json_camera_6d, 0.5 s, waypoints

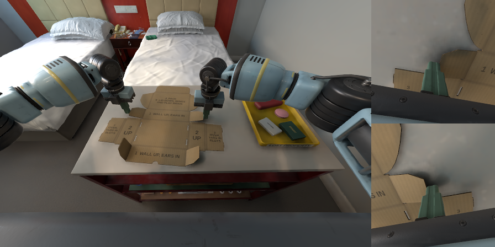R 91 -36 571, 0 62 78, 99 8 -7, 0. L -273 -61 591, -1 62 78, 100 7 -5, 0. Base. Head 0 52. Camera 1273, 0 -62 -78
{"right": {"position": [0.091, -0.036, 0.571], "rotation": [0.104, -0.779, 0.619, 0.995, 0.078, -0.068], "gripper": 0.000}, "left": {"position": [-0.273, -0.061, 0.591], "rotation": [0.084, -0.777, 0.623, 0.996, 0.070, -0.047], "gripper": 0.000}, "base": [0.000, 0.000, 0.000], "head": [0.000, 0.900]}

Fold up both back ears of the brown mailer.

{"right": {"position": [0.078, -0.044, 0.563], "rotation": [0.103, -0.779, 0.618, 0.995, 0.079, -0.066], "gripper": 0.000}, "left": {"position": [-0.261, -0.066, 0.582], "rotation": [0.082, -0.778, 0.623, 0.997, 0.066, -0.049], "gripper": 0.000}, "base": [0.000, 0.000, 0.000], "head": [0.002, 0.899]}
